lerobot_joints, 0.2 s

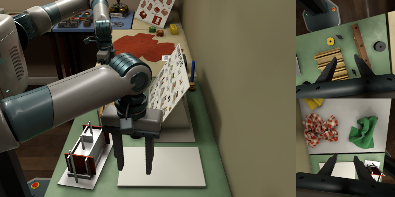R joints 110 54 -100 91 -78 95 -46, 626 -397 247, 0 0 -100, -99 13 0, 60. L joints 106 60 -111 137 90 -80 -106, 419 282 110, -1 0 -100, 4 100 0, 64. Torso joints 723. Base. Camera 694 -874 758, -6 84 -54, 100 6 -1
{"right_j1.pos": 110.1, "right_j2.pos": 54.3, "right_j3.pos": -100.4, "right_j4.pos": 90.9, "right_j5.pos": -78.4, "right_j6.pos": 95.5, "right_j7.pos": -46.4, "right_grip.pos": 47, "left_j1.pos": 105.5, "left_j2.pos": 60.2, "left_j3.pos": -110.5, "left_j4.pos": 137.4, "left_j5.pos": 90.2, "left_j6.pos": -79.6, "left_j7.pos": -106.4, "left_grip.pos": 50, "t1.pos": 722.8, "forward.pos": 0.0, "left.pos": 0.0, "turn_left.pos": 0.0}

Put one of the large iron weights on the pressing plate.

{"right_j1.pos": 110.0, "right_j2.pos": 54.2, "right_j3.pos": -100.4, "right_j4.pos": 90.8, "right_j5.pos": -78.4, "right_j6.pos": 95.5, "right_j7.pos": -46.4, "right_grip.pos": 47, "left_j1.pos": 104.1, "left_j2.pos": 70.2, "left_j3.pos": -112.1, "left_j4.pos": 135.1, "left_j5.pos": 87.0, "left_j6.pos": -80.4, "left_j7.pos": -117.2, "left_grip.pos": 50, "t1.pos": 722.8, "forward.pos": -0.1, "left.pos": 0.0, "turn_left.pos": 0.0}
